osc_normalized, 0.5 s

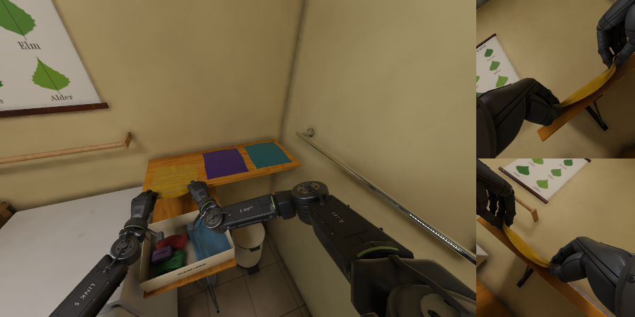R 630 -7 264, 78 21 -58, 57 15 81, 0, tips 12 41 102, 18 47 105, 3 46 105, -10 39 101, -23 44 92. L 640 133 263, 84 -22 -50, -49 13 -87, 0, tips 13 -39 102, 17 -48 105, 4 -45 104, -11 -44 103, -23 -43 92. Base. Head -20 35. Camera 136 -30 751, 76 -28 -58, -34 -94 0

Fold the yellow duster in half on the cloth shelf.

[-0.124, -0.019, 0.141, -0.040, 0.128, 0.013, 1.00, 0.000, 0.000, 0.000, 0.000, 0.000, 0.000, 0.000, 0.000, 0.000, 0.000, 0.000, 0.000, 0.000, 0.000, 0.000, -0.169, -0.005, 0.153, 0.066, 0.252, -0.004, 1.00, 0.000, 0.000, 0.000, 0.000, 0.000, 0.000, 0.000, 0.000, 0.000, 0.000, 0.000, 0.000, 0.000, 0.000, 0.000, 0.000, 0.000, 0.000, 0.000, 0.000]
